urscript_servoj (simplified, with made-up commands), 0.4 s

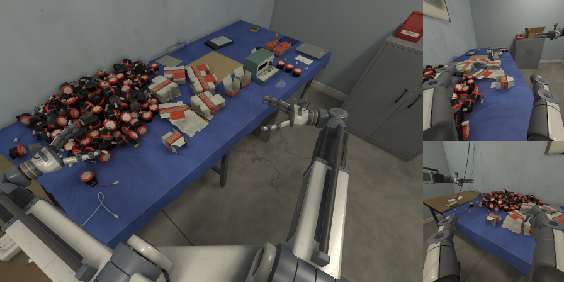R joints 30 84 147 84 -107 -11, 590 -214 304, 21 98 -7, 98 -21 6, 126, tips 0 -75 146, 12 74 147, -12 74 147. L joints 61 82 75 84 -101 -16, 474 438 293, 75 -66 -7, -66 -74 -12, 126, tips 0 75 145, 12 -74 147, -12 -74 147. Torso joints 629. Camera 37 0 834, 62 -1 -78, -1 -100 0
right: servoj([0.5247, 1.4703, 0.147, 1.4658, -1.8741, -0.1917])
right: rq_move(0)
right: set_thumb([0.000, -0.075, 0.146])
right: set_index([0.012, 0.074, 0.147])
right: set_middle([-0.012, 0.074, 0.147])
left: servoj([1.0605, 1.4328, 0.075, 1.4710, -1.7683, -0.2770])
left: rq_move(0)
left: set_thumb([0.000, 0.075, 0.145])
left: set_index([0.012, -0.074, 0.147])
left: set_middle([-0.012, -0.074, 0.147])
set_torso([0.629])

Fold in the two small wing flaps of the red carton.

right: servoj([0.5244, 1.4607, 0.148, 1.4624, -1.8726, -0.2014])
left: servoj([1.0598, 1.4235, 0.077, 1.4690, -1.7664, -0.2864])
set_torso([0.676])
